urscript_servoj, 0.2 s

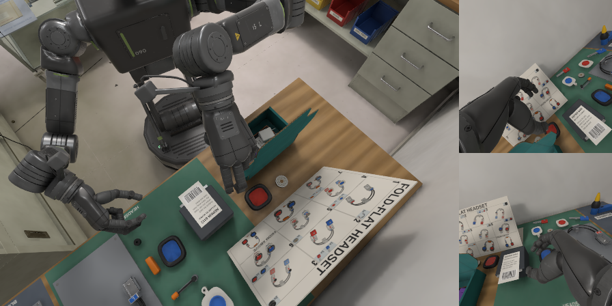R joints 53 33 -8 105 60 -82 56, 585 -196 987, 14 75 -64, 98 -18 0, 34, tips 15 22 125, 24 71 125, 6 71 125, -10 40 66, -22 39 60. L joints 123 18 -83 77 71 -81 61, 627 24 1119, 17 -9 -98, -98 1 -17, 68, tips 15 -5 124, 24 -88 125, 6 -88 126, -10 -40 66, -22 -39 60. Torso joints 189. Base. Camera 759 -18 1581, -33 13 -94, 42 91 -2
servoj([0.9249, 0.5759, -0.1342, 1.8375, 1.0389, -1.4348, 0.9732]) # right
rq_move(165) # right
set_thumb([0.015, 0.022, 0.125]) # right
set_index([0.024, 0.071, 0.125]) # right
set_middle([0.006, 0.071, 0.125]) # right
set_ring([-0.010, 0.040, 0.066]) # right
set_little([-0.022, 0.039, 0.060]) # right
servoj([2.1406, 0.3124, -1.4511, 1.3417, 1.2356, -1.4090, 1.0691]) # left
rq_move(74) # left
set_thumb([0.015, -0.005, 0.124]) # left
set_index([0.024, -0.088, 0.125]) # left
set_middle([0.006, -0.088, 0.126]) # left
set_ring([-0.010, -0.040, 0.066]) # left
set_little([-0.022, -0.039, 0.060]) # left
set_torso([0.189])
set_base([0.000, 0.000, 0.0000])

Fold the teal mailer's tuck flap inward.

servoj([0.9250, 0.5762, -0.1343, 1.8404, 1.0385, -1.4360, 0.9751]) # right
set_ring([-0.010, 0.040, 0.067]) # right
set_little([-0.021, 0.039, 0.060]) # right
servoj([2.1414, 0.3148, -1.4505, 1.3456, 1.2357, -1.4099, 1.0709]) # left
set_ring([-0.010, -0.041, 0.065]) # left
set_little([-0.021, -0.039, 0.060]) # left
set_base([-0.002, 0.001, 0.0045])
